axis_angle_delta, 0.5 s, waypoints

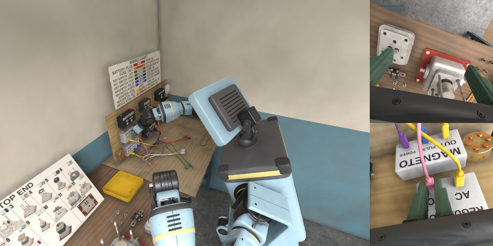R 760 -191 161, 57 -6 -82, 10 99 0, 11. L 337 335 230, 0 0 -100, -1 100 0, 110. Base. Camera 194 680 870, 22 -83 -52, -96 -28 4

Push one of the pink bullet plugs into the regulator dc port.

right position: 0.0 0.0 0.0; rotation: 0.19 -0.98 0.00 1.1; gripper: 0.0
left position: 0.3 0.0 -0.1; rotation: -0.08 1.00 -0.02 0.1
base: 0.1 0.0 0.0
